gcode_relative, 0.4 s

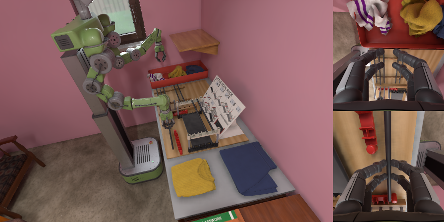R 369 -224 56, 4 0 -100, -100 5 -4, 5, tips 18 -10 146, 18 11 145, -18 11 145, -18 -10 146. L 445 463 293, 0 0 -100, 100 0 0, 18, tips 18 17 147, 18 -17 146, -18 -17 146, -18 17 146. Base. Camera 323 -1078 952, 4 75 -66, 98 -17 -13

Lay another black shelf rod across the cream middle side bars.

T1 G91 G1 X-0.1 Y0.5 Z22.6 A0.0 B0.0 C0.0 S0.0
T2 G91 G1 X0.4 Y-0.1 Z-0.1 A0.0 B0.0 C0.0 S17.8
